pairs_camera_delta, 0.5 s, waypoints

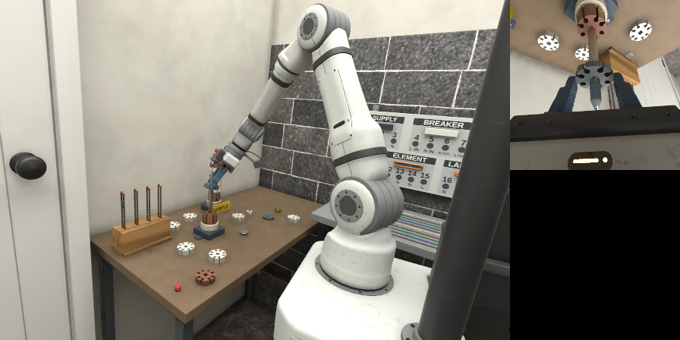R -147 44 918, -60 79 10, 15 23 -96, 51. Base. Camera 450, 9 -97 -23

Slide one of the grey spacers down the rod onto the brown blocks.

position x=-6 y=+77 z=+17 rotation rx=-1.1 ry=-1.5 rz=+7.0 grip=-4 | base forward=+0 left=+0 turn_left=+0.0
